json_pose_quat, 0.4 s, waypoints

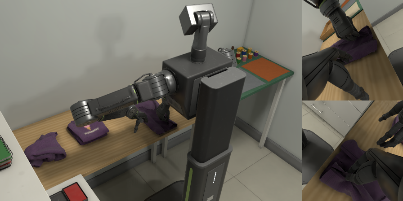R 247 -18 35, -2 -35 -93, 6 93 -35, 0, tips 12 30 105, 15 42 105, 2 40 106, -11 38 102, -24 40 92. L 260 147 59, 0 0 -100, -35 94 0, 81, tips 13 11 103, 18 -89 104, 4 -90 105, -10 -90 102, -24 -88 86. Base. Camera -800 892 1181, 64 -49 -59, -59 -81 3
{"right": {"position": [0.247, -0.018, 0.035], "rotation": [0.006, -0.030, -0.983, 0.180], "gripper": 0.000, "thumb": [0.012, 0.030, 0.105], "index": [0.015, 0.042, 0.105], "middle": [0.002, 0.040, 0.106], "ring": [-0.011, 0.038, 0.102], "little": [-0.024, 0.040, 0.092]}, "left": {"position": [0.260, 0.147, 0.059], "rotation": [0.001, 0.176, -0.984, 0.000], "gripper": 0.081, "thumb": [0.013, 0.011, 0.103], "index": [0.018, -0.089, 0.104], "middle": [0.004, -0.090, 0.105], "ring": [-0.010, -0.090, 0.102], "little": [-0.024, -0.088, 0.086]}, "base": [0.000, 0.000, 0.000]}

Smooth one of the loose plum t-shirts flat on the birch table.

{"right": {"position": [0.248, -0.009, 0.024], "rotation": [0.008, -0.030, -0.976, 0.214], "thumb": [0.015, 0.052, 0.096], "index": [0.017, 0.028, 0.099], "middle": [0.004, 0.033, 0.102]}, "left": {"index": [0.017, -0.089, 0.104]}}
